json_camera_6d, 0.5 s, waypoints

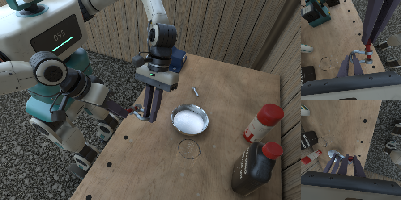R -96 42 577, 47 42 78, -80 -17 57, 19. L -2 56 595, -15 90 42, -80 -36 49, 16. Camera 641, -1 -65 -76
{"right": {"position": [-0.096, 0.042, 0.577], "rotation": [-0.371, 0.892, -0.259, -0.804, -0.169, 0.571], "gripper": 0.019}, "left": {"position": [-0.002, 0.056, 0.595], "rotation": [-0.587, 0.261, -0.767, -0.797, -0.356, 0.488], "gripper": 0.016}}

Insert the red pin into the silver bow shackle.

{"right": {"position": [-0.087, 0.036, 0.587], "rotation": [-0.369, 0.893, -0.257, -0.803, -0.167, 0.572], "gripper": 0.000}, "left": {"position": [-0.001, 0.056, 0.595], "rotation": [-0.586, 0.260, -0.767, -0.797, -0.358, 0.487], "gripper": 0.000}}
